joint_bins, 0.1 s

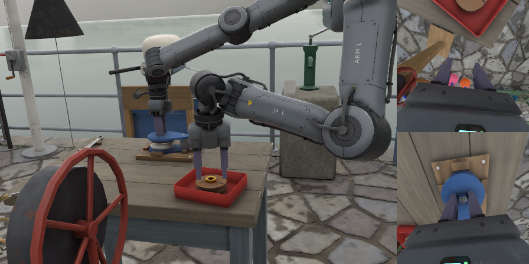R joints 60 -13 35 16 64 -50 113, 631 -211 91, 0 0 -100, 1 -100 0, 27. L joints 0 25 -31 116 61 -114 75, 359 236 132, 0 0 -100, -99 -17 0, 50. Torso joints 613. Base. Camera 190 1068 507, 22 -93 -30, -98 -21 -6

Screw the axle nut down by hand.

128 128 128 128 128 128 125 73 128 128 128 128 128 128 128 137 128 128 128 128
